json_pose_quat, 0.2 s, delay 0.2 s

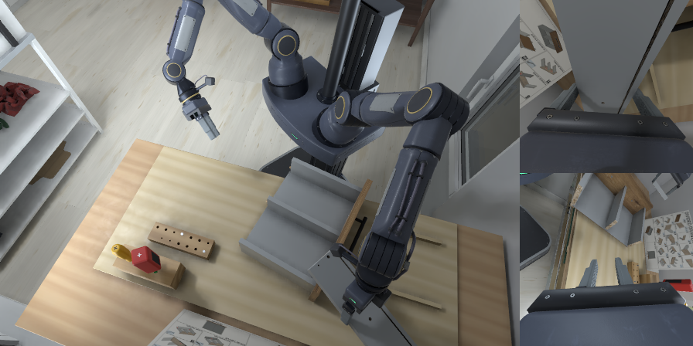R 463 -17 201, -8 78 -61, 53 56 64, 32. L 423 627 199, 12 24 -96, -98 -10 -15, 100. Base. Camera 668 582 988, -27 -43 -86, -83 56 -2
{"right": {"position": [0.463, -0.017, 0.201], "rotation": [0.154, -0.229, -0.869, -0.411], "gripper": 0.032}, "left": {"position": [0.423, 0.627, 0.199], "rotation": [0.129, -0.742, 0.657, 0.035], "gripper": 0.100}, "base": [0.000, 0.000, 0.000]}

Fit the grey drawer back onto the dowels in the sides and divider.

{"right": {"position": [0.518, -0.011, 0.258], "rotation": [0.073, -0.119, -0.912, -0.385]}, "left": {"position": [0.446, 0.528, 0.226], "rotation": [0.149, -0.647, 0.747, -0.041], "gripper": 0.090}}
